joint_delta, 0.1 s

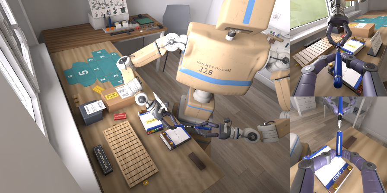R joints 34 56 -38 109 -56 16 127, 367 -161 151, 12 86 -49, 99 -7 11, 6, tips 0 -11 145, 0 11 146. L joints 51 29 -65 95 -37 18 129, 371 -46 186, -5 -97 -23, -99 7 -11, 5, tips 0 11 146, 0 -11 146. Torso joints 429. Base. Camera 926 -235 914, -68 -13 -72, -25 96 7

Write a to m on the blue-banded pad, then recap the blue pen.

R500500500500500500500494t500526485i500462474 L498482495489504490495495t500472483i500539474 B500500500
